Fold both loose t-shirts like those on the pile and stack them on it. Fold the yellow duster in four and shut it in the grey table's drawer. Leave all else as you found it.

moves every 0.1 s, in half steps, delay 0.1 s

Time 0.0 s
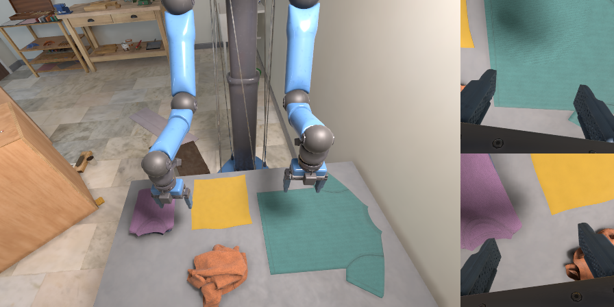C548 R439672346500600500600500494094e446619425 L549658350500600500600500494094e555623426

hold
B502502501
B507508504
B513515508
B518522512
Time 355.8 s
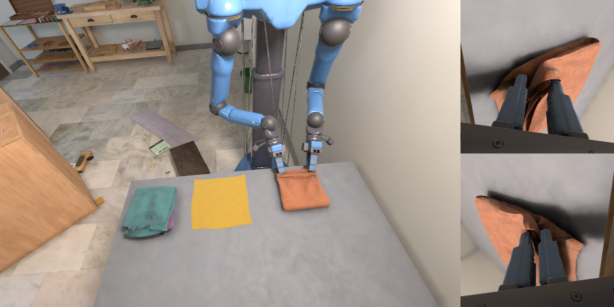C548 R546702400521569431496571570026e472669492 L579702402487568428503428431030e608663521

hold
R500500500
hold
hold
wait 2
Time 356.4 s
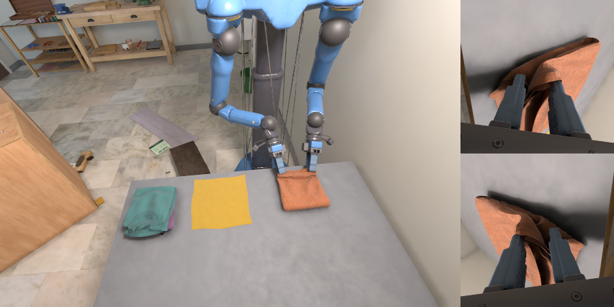C548 R546702400521569431496572570030e472669492 L579702402487568428503428431030e608663521

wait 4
R500492508 L500494508503500500500
R498486518503500500500 L499486517506500500500
R499480525508500500500 L497478524507500502500
R500476527510500499524 L497476527510500502524
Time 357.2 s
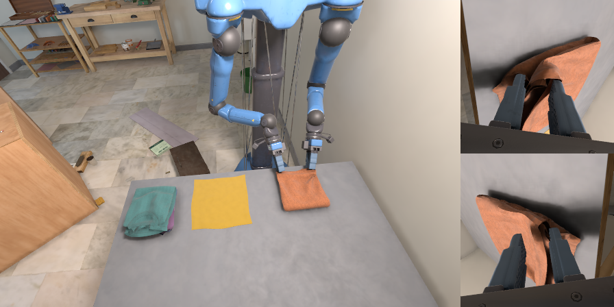C548 R545699403521571433496570572030e470669492 L579699405486571431504430428030e609662523

R500476518514500501500 L498478518515500502500
R500480508521500500500 L498480507521502503500
R503484500526500499500 L497482500525502504500
R503486497527498500500 L499486499527502503500
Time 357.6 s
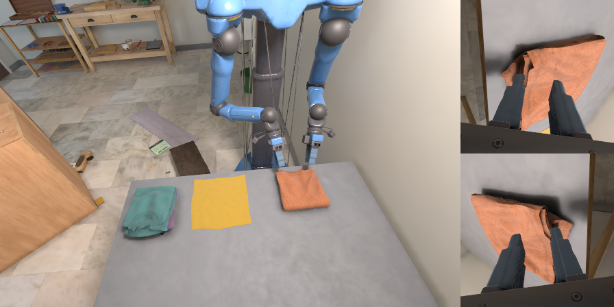C548 R545695406522580443496559581047e475670490 L578694408484580442505442419046e606665518

R503488497528498499500 L497490497530502503500
R504492499528498499500 L497492497530502503500
R504498496528498499500 L497498497528502504500
R503502495528500499500 L496502496528500504500
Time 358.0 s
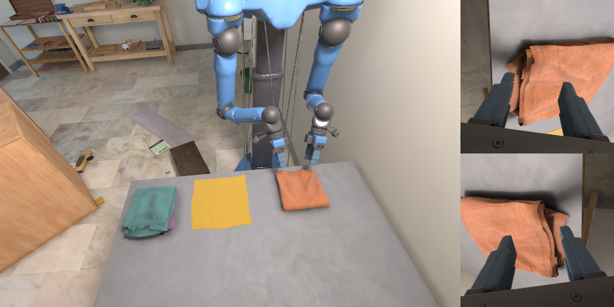C548 R546693406523590462495540592054e484672483 L578693407481590460505460408054e601670504

R503504495527500500500 L497504494528500502500
R505504493527500500500 L499502493528502502500
R505502493523500498500 L499502493524502503500
R503500495516500499500 L499502493515500502500
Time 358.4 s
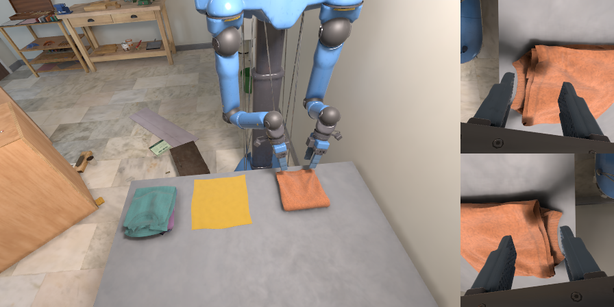C548 R547694404524595480495522598054e491672475 L578694406479595479505479402054e599672490

R500500497508500500500
L500498500503500500500
hold
hold
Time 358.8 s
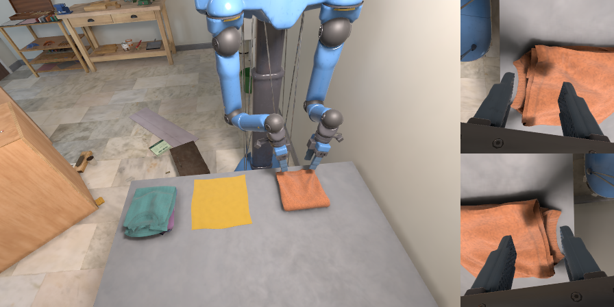C548 R547694404523596484495518598054e493672473 L577694405478596482505483402054e598672487

R500510500 L499510501
R500520500 L499520501
R501530501500498500500 L499532501
R501538501 L499538501499500501500
